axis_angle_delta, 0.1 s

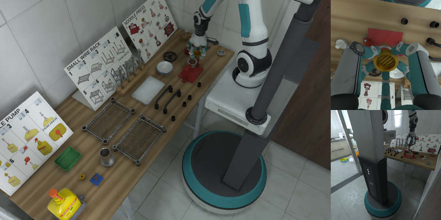R 413 -172 946, 0 0 -100, 73 68 0, 46, tips 0 -31 147, 29 -10 146, 18 25 146, -19 25 146, -29 -10 146. Base. Camera -101 946 2093, 32 -48 -82, -83 -56 1

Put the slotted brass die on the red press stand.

position: 0.0 0.0 0.1; rotation: 0.90 -0.42 -0.09 0.1; gripper: 3.1; thumb: 0.0 1.1 -0.4; index: -1.4 0.3 -0.6; middle: -0.8 -1.1 -0.5; ring: 0.9 -1.3 -0.7; little: 1.6 0.6 -0.7
base: 1.5 0.9 0.0
